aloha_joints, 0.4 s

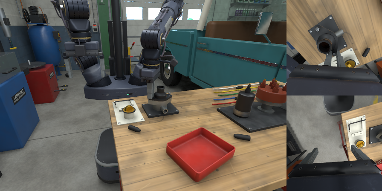R joints -30 29 -11 81 -14 78 24, 483 -105 1016, 0 0 -100, 0 100 0, 110. L joints -5 32 12 91 -28 66 -87, 492 146 920, 0 0 -100, 90 -44 0, 15. Torso joints 447. Base. Camera 1081 47 1187, -91 10 -41, 11 99 0
[-0.086, 0.566, 0.210, 1.581, -0.493, 1.151, -1.517, 0.13, -0.516, 0.501, -0.185, 1.408, -0.245, 1.368, 0.413, 1.00, 0.447, 0.000, 0.000, 0.000]

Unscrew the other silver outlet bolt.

[-0.080, 0.568, 0.220, 1.580, -0.499, 1.155, -1.567, 0.00, -0.516, 0.501, -0.185, 1.408, -0.246, 1.368, 0.413, 1.00, 0.447, 0.000, 0.000, 0.000]
